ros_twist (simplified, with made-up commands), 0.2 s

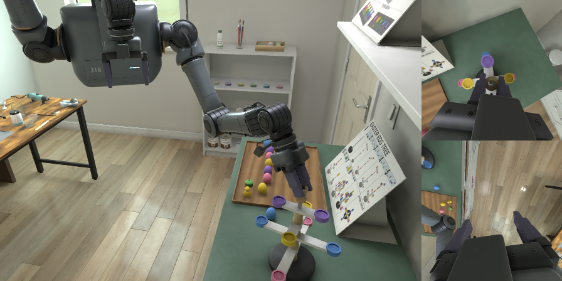R 316 55 522, 0 0 -100, 0 -100 0, 94. L 618 498 286, 44 29 -85, 54 -84 0, 27. Base. Camera 1252 145 816, -87 14 -48, 17 99 -1

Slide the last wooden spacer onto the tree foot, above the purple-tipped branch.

right_twist: {linear: {x: 0.000, y: 0.000, z: 0.000}, angular: {x: 0.00, y: 0.00, z: 0.00}}
right_gripper: {position: 0.094}
left_twist: {linear: {x: 0.001, y: 0.002, z: -0.055}, angular: {x: 0.00, y: 0.00, z: 0.00}}
left_gripper: {position: 0.013}
cmd_vel: {linear: {x: 0.000, y: 0.000}, angular: {z: 0.00}}
